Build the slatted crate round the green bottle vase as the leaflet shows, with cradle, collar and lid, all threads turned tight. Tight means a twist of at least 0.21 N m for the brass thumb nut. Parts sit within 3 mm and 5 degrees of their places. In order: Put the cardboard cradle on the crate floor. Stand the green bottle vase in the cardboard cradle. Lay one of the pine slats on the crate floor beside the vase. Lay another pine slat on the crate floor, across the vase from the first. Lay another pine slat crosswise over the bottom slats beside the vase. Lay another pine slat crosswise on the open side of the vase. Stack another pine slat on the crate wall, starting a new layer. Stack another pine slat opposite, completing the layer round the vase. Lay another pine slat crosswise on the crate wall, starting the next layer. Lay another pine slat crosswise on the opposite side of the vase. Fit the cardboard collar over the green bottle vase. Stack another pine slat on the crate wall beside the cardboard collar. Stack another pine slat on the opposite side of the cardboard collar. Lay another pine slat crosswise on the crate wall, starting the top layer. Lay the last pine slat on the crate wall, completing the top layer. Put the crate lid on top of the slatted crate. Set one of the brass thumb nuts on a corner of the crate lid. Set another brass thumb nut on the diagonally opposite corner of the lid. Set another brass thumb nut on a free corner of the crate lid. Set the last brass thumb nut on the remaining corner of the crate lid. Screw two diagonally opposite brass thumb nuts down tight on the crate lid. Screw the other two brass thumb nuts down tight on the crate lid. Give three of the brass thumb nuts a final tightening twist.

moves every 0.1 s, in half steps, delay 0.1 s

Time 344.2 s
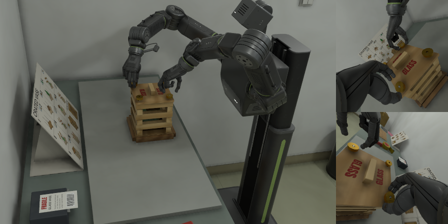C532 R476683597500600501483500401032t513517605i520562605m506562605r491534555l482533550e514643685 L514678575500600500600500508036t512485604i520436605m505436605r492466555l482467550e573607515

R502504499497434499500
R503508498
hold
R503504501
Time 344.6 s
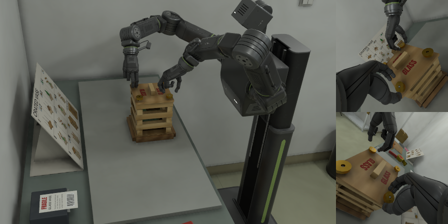C532 R476684597500600500515500401032t513517605i520562605m506562605r491534555l482533550e511647681 L513678575500600500600500508036t512485604i520436605m505436605r492466555l482467550e573607515

hold
hold
hold
Rt500501500
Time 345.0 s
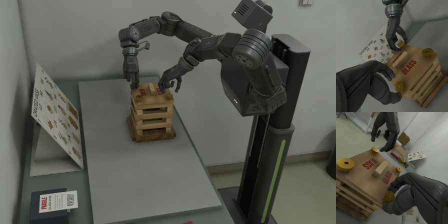C532 R476685597500600499517499401032t513517605i520562605m506562605r491534555l482533550e511647681 L513678575500600500600500508036t512485604i520436605m505436605r492466555l482467550e573607515

R503498501501500502500t500507500i500495500m500494500
R501498502t500505500i500490500m500489500
Rt500505500m500493500
Rt499500500i500498500m499500500
Rt500511497i499497499m499495498r500500499l501500499
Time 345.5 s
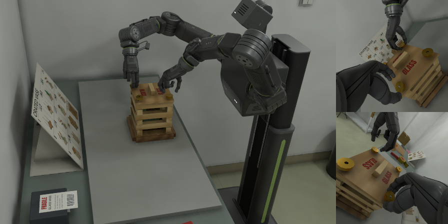C532 R476685597500600500517500401023t513521605i521555606m506556606r491534555l482533550e511647681 L514678575500600500600500508036t512485604i520436605m505436605r492466555l482467550e573607515

R501500502500504500500t502521493i498493497m499491496r500500498l501500498
R501500502500524500500i498492497m500490496
R503498501502550499500i498490497m500490496r500500498l501500498
R503498501502570499500r500500498l501500498e525466529
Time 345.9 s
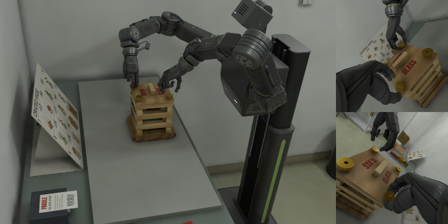C532 R476685598500600500511500401020t513524604i520556605m505556605r491534554l482533548e512646683 L513678575500600500600500508036t512485604i520436605m505436605r492466555l482467550e573607515

R503498501500576500500t502519494r500500498
R503498501498556501500t504520494i498489497m500489496r500500498l500500498
R503498501498534501500t507520494r500500498l500500498
Rt509522492i498489496m499488495r500500498
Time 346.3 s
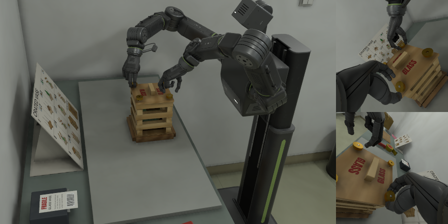C532 R476685598500600500476500403019t508524604i520555605m506556605r492533551l483533546e515641686 L514678575500600500600500508036t512485604i520436605m505436605r492466555l482467550e573607515

Rt510525490i498488496m499486494r500501498l500501498
Rt511526490r500501498
hold
R502498499500502500500t512525490i498487496r500501499l500501499
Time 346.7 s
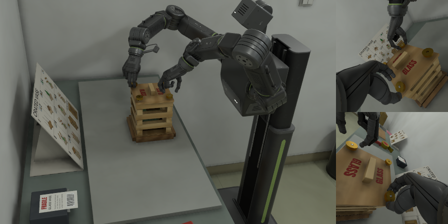C532 R476685598500600500472500404018t508524604i520555605m506556605r492534548l482534544e515641686 L513678575500600500600500508036t512485604i520436605m505436605r492466555l482467550e573607515

R502498499500516500500
R503498501500528500500
R503498501500528500500t513525490r500501499l500501499
hold
Rt515526490i496487495
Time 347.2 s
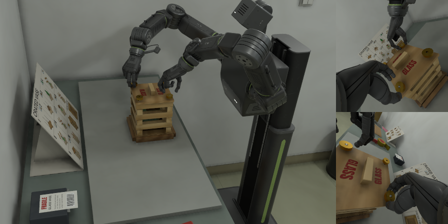C532 R476685598500600500462500408018t508524604i522554605m506556605r492535547l482535543e516639687 L514678575500600500600500508036t512485604i520436605m505436605r492466555l482467550e573607515

hold
hold
hold
hold
R504498499501478502500t515526489
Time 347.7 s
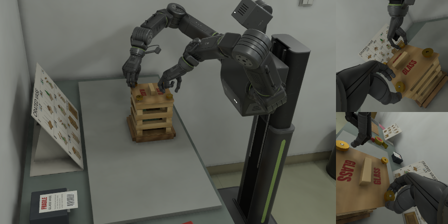C532 R476685598500600500460500408019t509524604i520555605m506555605r492536547l482535542e516638687 L513678575500600500600500508036t512485604i520436605m505436605r492466555l482467550e573607515

R504498499501458502500e486522490
R504498499500458500500
R504498499500472500500
R506498498
